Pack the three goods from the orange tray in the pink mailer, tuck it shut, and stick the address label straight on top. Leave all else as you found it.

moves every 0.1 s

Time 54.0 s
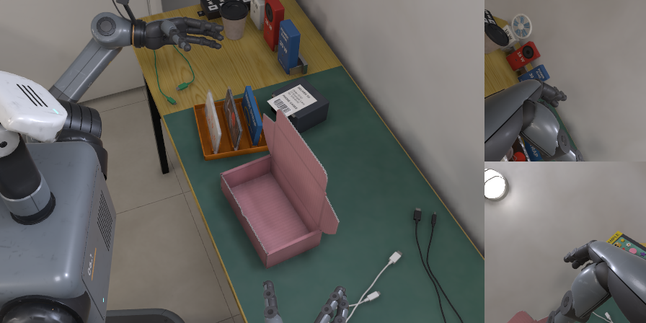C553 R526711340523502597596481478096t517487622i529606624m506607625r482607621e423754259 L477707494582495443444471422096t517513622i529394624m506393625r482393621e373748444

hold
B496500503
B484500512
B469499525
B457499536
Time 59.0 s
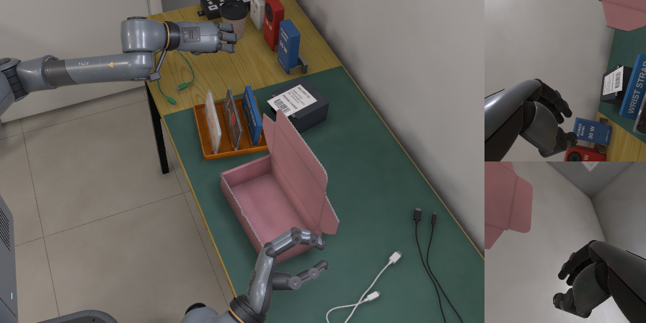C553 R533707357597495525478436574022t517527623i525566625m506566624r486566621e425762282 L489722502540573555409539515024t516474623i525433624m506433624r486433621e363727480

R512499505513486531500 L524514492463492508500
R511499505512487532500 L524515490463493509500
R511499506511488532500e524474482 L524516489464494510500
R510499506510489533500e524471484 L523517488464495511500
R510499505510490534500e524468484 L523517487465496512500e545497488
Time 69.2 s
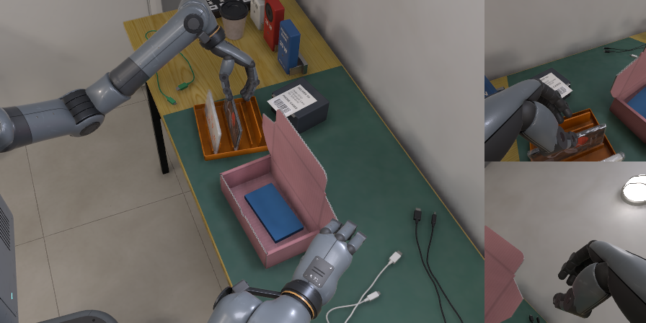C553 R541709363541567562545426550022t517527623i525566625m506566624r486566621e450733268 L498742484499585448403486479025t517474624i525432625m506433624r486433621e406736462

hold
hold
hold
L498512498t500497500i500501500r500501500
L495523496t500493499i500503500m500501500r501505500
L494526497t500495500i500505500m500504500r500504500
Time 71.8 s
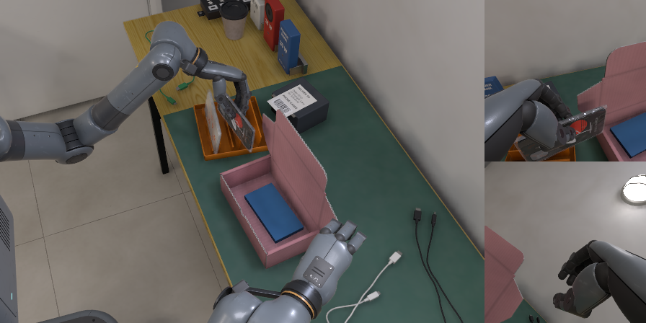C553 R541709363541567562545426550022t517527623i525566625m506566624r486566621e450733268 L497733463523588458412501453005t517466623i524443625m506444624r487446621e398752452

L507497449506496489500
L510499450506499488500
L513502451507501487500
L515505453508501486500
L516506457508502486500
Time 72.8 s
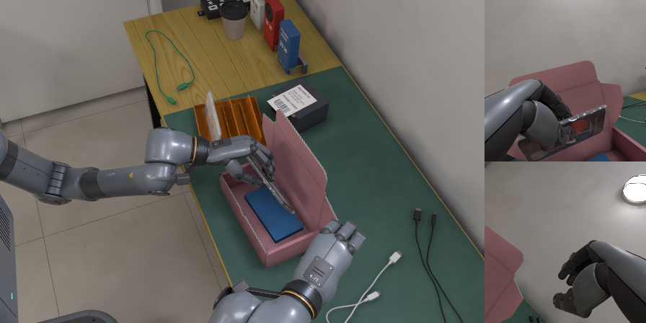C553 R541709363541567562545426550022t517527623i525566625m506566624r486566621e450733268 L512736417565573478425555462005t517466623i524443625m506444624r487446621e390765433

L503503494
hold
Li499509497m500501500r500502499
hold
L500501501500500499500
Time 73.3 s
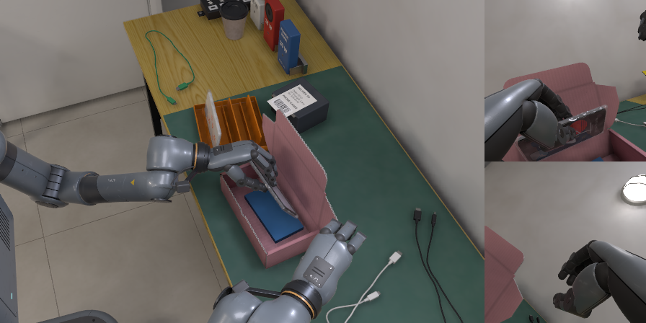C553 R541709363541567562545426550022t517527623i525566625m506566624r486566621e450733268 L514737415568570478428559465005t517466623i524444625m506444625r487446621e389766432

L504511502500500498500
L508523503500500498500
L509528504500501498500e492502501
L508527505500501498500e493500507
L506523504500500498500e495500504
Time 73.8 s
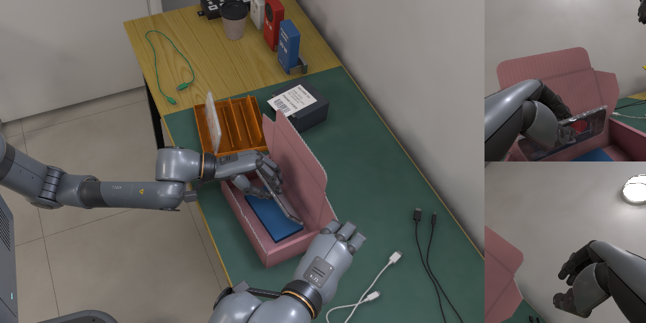C553 R541709363541567562545426550022t517527623i525566625m506566624r486566621e450733268 L518748417570567478430562465005t517466623i524444625m506444625r487446621e386767432

L504518502t501491498i500506498m500501499r500502499
L503513501500500501500t500497499i500502499r500501500
L503509501500499503500t500501500i500499500m500499500r500499500
L503504501500498505500t500501500i500499500r500498500
L502499501501497508500t500499500r500499500
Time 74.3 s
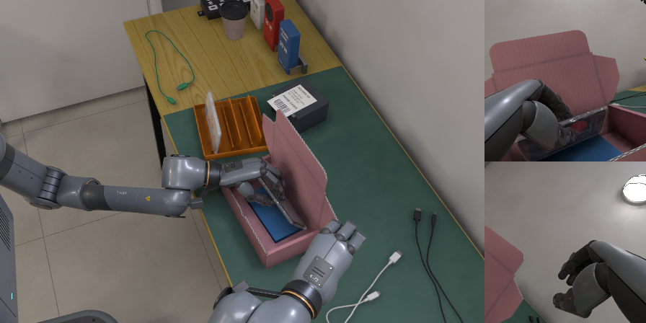C553 R541709363541567562545426550022t517527623i525566625m506566624r486566621e450733268 L519754418569570479428560464009t517468624i524442625m506443624r487445621e386767431

L500498500503496510500t500500499i500499500m500499500r500499500
L498499498504495510500t500502499i500498500m500497500r500498500
L496502496506494511500t500508499i501489499m500490500r499489500
L494505494509493512500t500511500i501487500m500488500e513495501
L494507494509493513500i501490500r499491500e515493503
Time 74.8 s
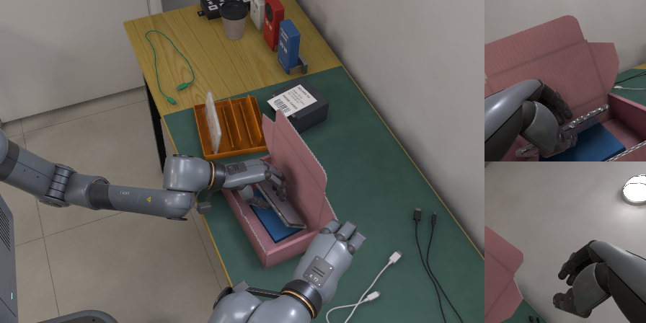C553 R541709363541567562545426550022t517527623i525566625m506566624r486566621e450733268 L518756416554584492421548462024t517474623i525433624m506434625r486436621e393764432

L494509495508493514500t500502501i500498500m500497500e518491504
L495509496505495516500t500503500i500498500m500496500r499494500e519491501
L496509497502497516500t500502500i500498500e519491497
L497507497500498513500t500501500e516492498
L498505498500499510500e512493502
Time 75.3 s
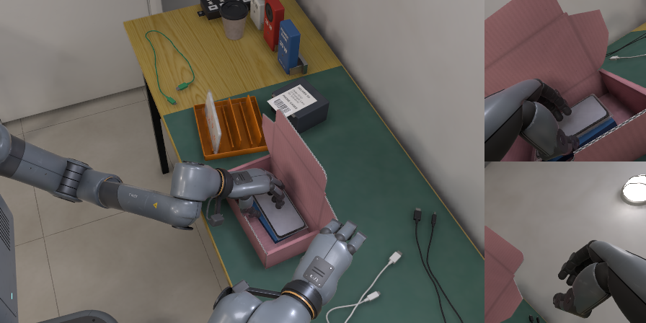C553 R541709363541567562545426550022t517527623i525566625m506566624r486566621e450733268 L514761415530595503414529458035t517480623i526428625m506428625r485428621e402760432

Le507495502
L499500500500500502500
L499500500
hold
L500498500
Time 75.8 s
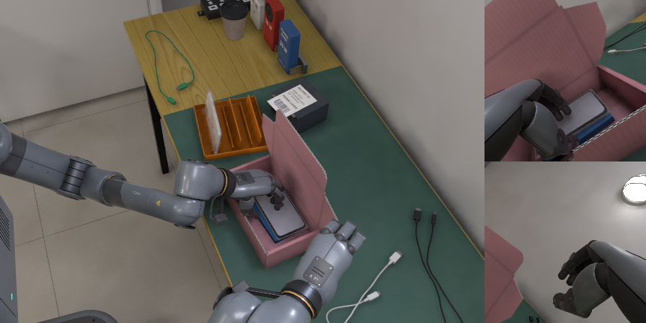C553 R541709363541567562545426550022t517527623i525566625m506566624r486566621e450733268 L514762414525597503413524457035t517479624i526428625m506427625r485428621e404759432

L499486500
L498474500499500498500t500497500i500503500m500503500r500503500
L495466504498502493500i500501500m500501500r500505500
L492465512496505488500t500493499i500504499m500502499
L487470526495507487500t500497500i500503500m500503500
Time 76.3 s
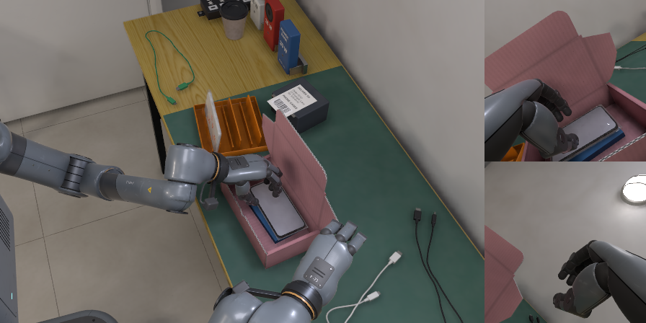C553 R541709363541567562545426550022t517527623i525566625m506566624r486566621e450733268 L512748417535594499414531460030t517476623i526430625m506429624r486432621e403759435

L483477539494509488500t500497500m500501500e468506526
L481485546493509493500t500501500e468503529
L480491549492508498500t500499500i500501500m500501500e472499527
L480496550491507503500t500494499i500504499m500502500
L481499551491507507500t499500500i500501500m500499500
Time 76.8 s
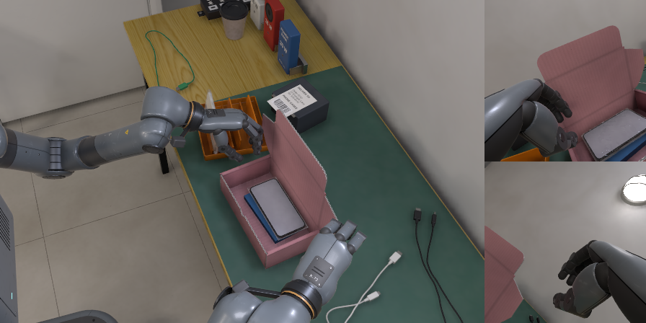C553 R541709363541567562545426550022t517527623i525566625m506566624r486566621e450733268 L502740441542589480412535468023t517472623i525434624m506432624r486432621e387759449

L481500551491507511500t500502500i500499500m500501500
L481501551491506513500
L482501549490505514500
L483501548490504515500
L485502544490504515500
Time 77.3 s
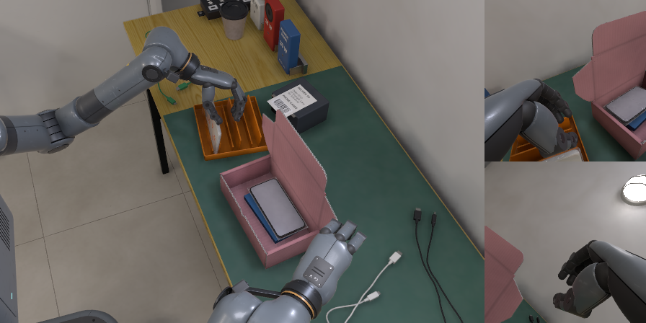C553 R541709363541567562545426550022t517527623i525566625m506566624r486566621e450733268 L491741468518590460404507474025t517474623i525433624m506432624r486433621e386749462

L487504539491504514500
L490504529493503512500
L493503519495502509500
L496501509
L499500503500500501500
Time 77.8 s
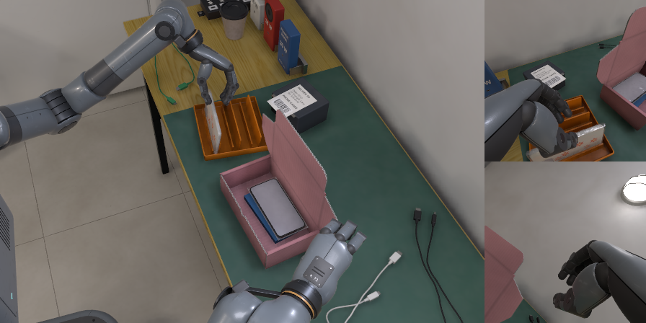C553 R541709363541567562545426550022t517527623i525566625m506566624r486566621e450733268 L485742481499586449403487480025t517474623i525433624m506432624r486433621e391741468

hold
hold
hold
hold
L498512498r500501500
L495523497t500496500i500502500m500501500r500505500
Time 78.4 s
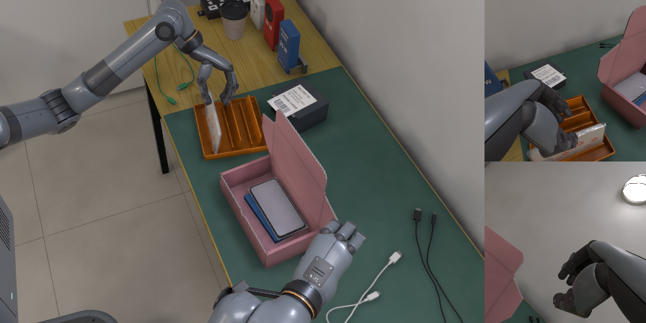C553 R541709363541567562545426550022t517527623i525566625m506566624r486566621e450733268 L485743481499586449403486479025t517474623i525433624m506432624r486433621e390742468

L495524498i500504500m500504500
L496520499i500504500m500504500r501506500
L497516499t500497500i500504500m500504500r501506500
L498512499i500504500m500504500r501506500
Lt500497500i500504500m500504500r501506500
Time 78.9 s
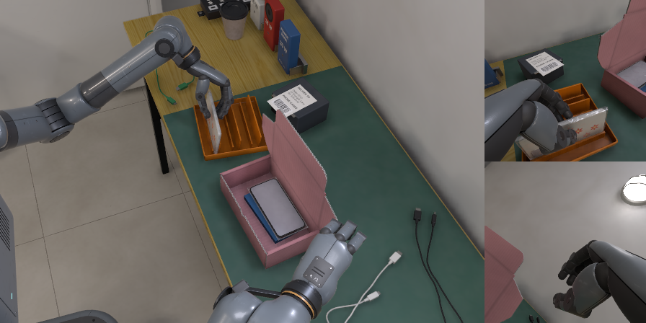C553 R541709363541567562545426550022t517527623i525566625m506566624r486566621e450733268 L483755480499586449403486479015t517469623i525438625m506438624r486442621e386746465

Lt500497500i500505500m500505500r501506500
Lt500497500i500505500m500505500r500501499
L500500500t500501500i500505500m500505500r500500499
Li500505500m500505500
Li500500499m500505500
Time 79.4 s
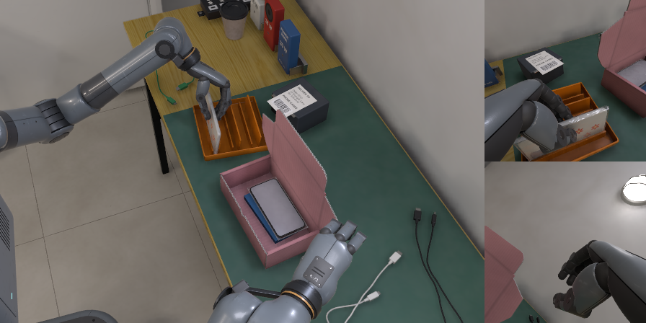C553 R541709363541567562545426550022t517527623i525566625m506566624r486566621e450733268 L483755480499586449403486479008t517469623i524444625m506445625r487444621e386746465

L500498500t500495499i500501499m500500499
L502489500t501489498i500503499r500501500
L504477500t501485496i499507498m500501498
L505469499500496500500m500503498r500502499
L507466495500492499500i499509497m500505499
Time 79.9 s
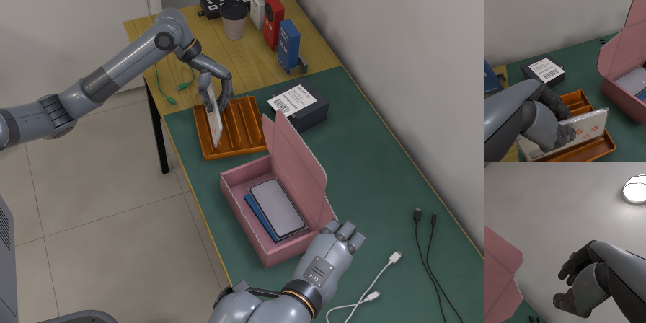C553 R541709363541567562545426550022t517527623i525566625m506566624r486566621e450733268 L485747480500586449404486477006t517466623i524444625m506444624r487444621e388743467

L509469484501489497500t501489497
L512474472503486494500
L514481462504486492500r500501500
L516486455505489491500
L517492452505492490500
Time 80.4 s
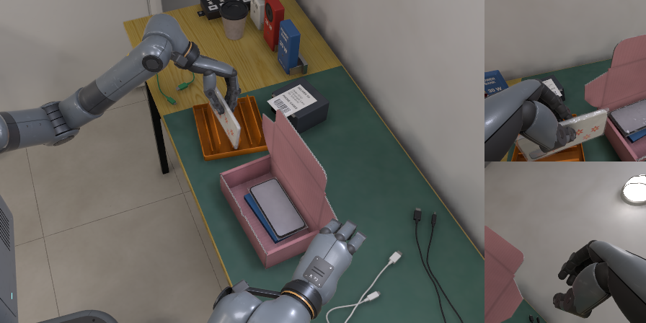C553 R541709363541567562545426550022t517527623i525566625m506566624r486566621e450733268 L492734464521588456411499455005t517467623i524445625m506445625r487445621e390747463

L516495452506494490500
L516498452506496489500
L517500452507498488500
L517502452507500487500
L517504453507501486500
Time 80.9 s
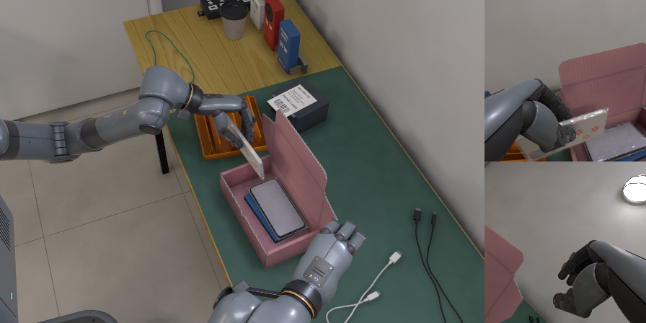C553 R541709363541567562545426550022t517527623i525566625m506566624r486566621e450733268 L503733438542585470416524451005t517467623i524445625m506445625r487445621e392754453

L516505457507503486500
L515506461508504485500
L514506467507504484500
L512507473506504485500
L509506480504503488500
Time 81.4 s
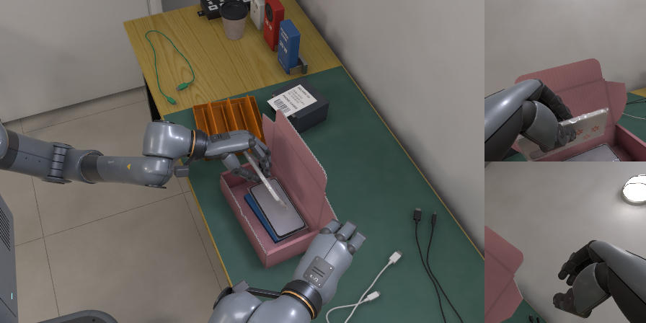C553 R541709363541567562545426550022t517527623i525566625m506566624r486566621e450733268 L512735418563574478424553461005t517467623i524445625m506445625r487445621e390761444

L505504487503502491500
L502502494
hold
hold
L505513503499501498500
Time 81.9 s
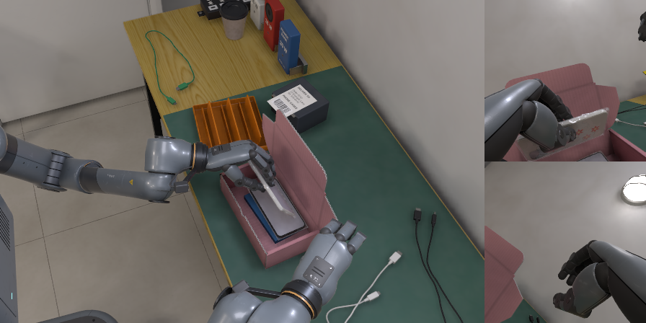C553 R541709363541567562545426550022t517527623i525566625m506566624r486566621e450733268 L513736415568570479428560464005t517467623i524445625m506445625r487445621e389763441

L509524506499502496500
L509525506499502496500
L507522504
L505519503
L503516502t502491498i499506498m500502499
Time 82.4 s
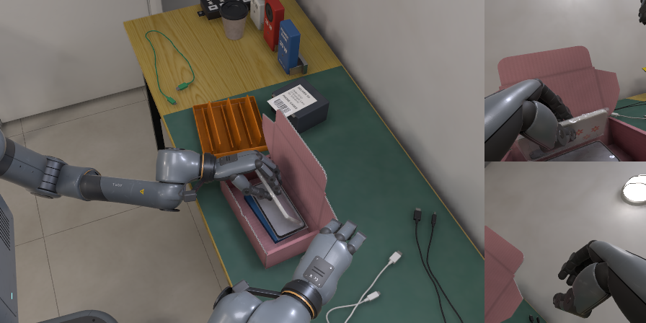C553 R541709363541567562545426550022t517527623i525566625m506566624r486566621e450733268 L517748417571566476430563465005t517467623i524445625m506445625r487445621e385765437

L503510502500499502500t501497499i500502499m500501499r500501500
L503504502501498505500t500501500i500499500m500499500r500499500
L503499501502497508500i500499500r500498500
L502499501502496510500r500499500e514492508
L499500499505494510500t500500499i500499500m500499500r500499500
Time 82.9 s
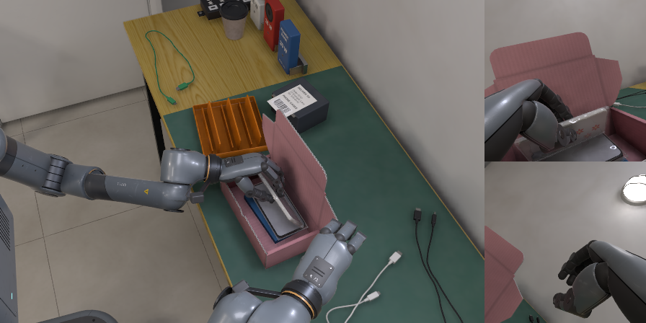C553 R541709363541567562545426550022t517527623i525566625m506566624r486566621e450733268 L519751418564574480425555463009t517469624i524443625m506444625r487444621e389764439

L496503496508493511500t500502500i500498500m500497500r500497500
L494506494508493513500t500508500i501490500m500488500r499491500
L494508493508493514500t500503500i500495500m500495500r500495500
L494509494508493514500t500506500i501492500m500493500r499492500
L494510495507494514500t500508500i501491500m500492500r499490500
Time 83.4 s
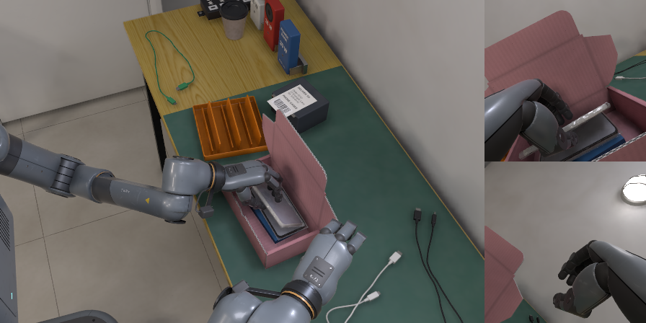C553 R541709363541567562545426550022t517527623i525566625m506566624r486566621e450733268 L516755416548588498419544460021t517474623i525437625m506436625r486437621e397761436

L494508496505496512500
L495507496504497509500
L497504498502499505500
Lt500499500
Lt500497500
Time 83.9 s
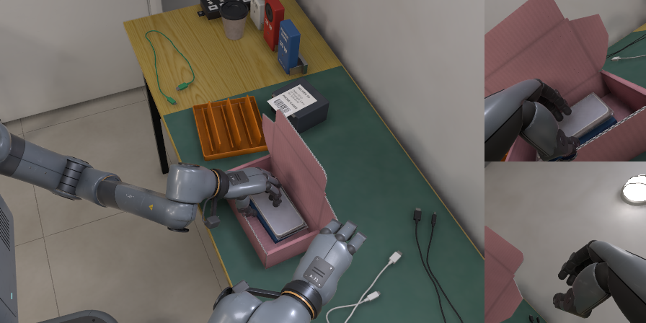C553 R541709363541567562545426550022t517527623i525566625m506566624r486566621e450733268 L513759415533594507415533458037t517482624i526428625m506428625r485427621e401760433

hold
L500498500t500497500i500504500m500504500r500503500
L498487500499500499500t500495500i499506500m500506500r500505500
L496475500497500496500t500495500i499506500m500506500
L495474504494501491500t500496500i500504500m500504500r500505500
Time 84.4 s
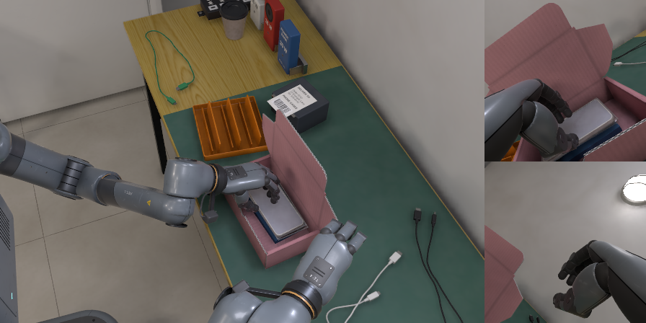C553 R541709363541567562545426550022t517527623i525566625m506566624r486566621e450733268 L512753415536593505416534458026t517475624i525433625m506433625r486432621e401760433

L494479508492503487500t500496500e483506510
L493483515490504486500t500498499i500503499m500502499
R499499502 L491486520489504486500t500494499i500505499m500503499
R497498510499502501500 L489489526489505486500t499500500i500501500m500501500
R494497521498504502500 L486490531488506487500t500497500i500501500m500501500
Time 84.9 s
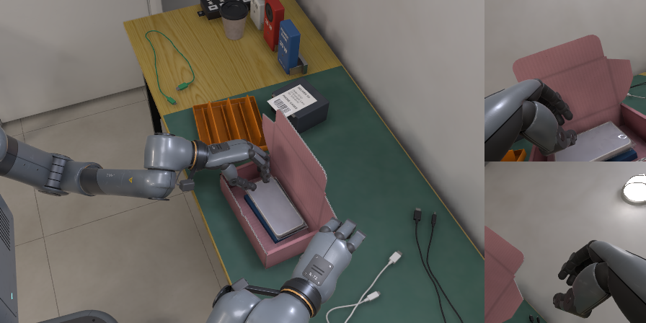C553 R541709365542567561546426550022t517527623i525566625m506566624r486566621e450734269 L509743423558580485423547456016t517470623i525438624m506437624r486435621e388764439

R491494532497506503500 L485491538487506489500t500501500i500497500m500499500
R488492539496507503500 L484493543486507491500t500501500m500499500e465495526
R486490543495507503500 L485495546485508494500e467487534
R484489543495507503500 L486495547484508496500e471480538
R484489542496508503500 L490496544483507499500
